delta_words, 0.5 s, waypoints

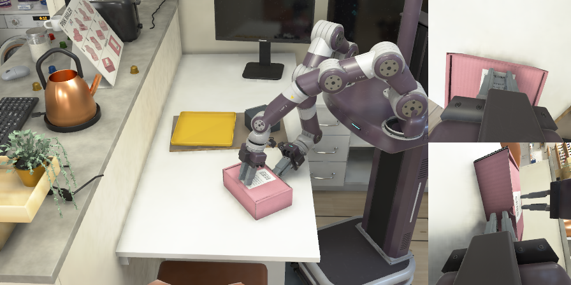R 172 1116 1428, -68 32 -66, -28 -94 -17, 13. L 54 1072 1350, -28 95 -15, -49 0 87, 26. Base. Camera 1164, -3 56 83, 100 5 0

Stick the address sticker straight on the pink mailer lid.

R right 0 tipaway 0 L right 39 down 4 away 20 tipaway 0 B500500500
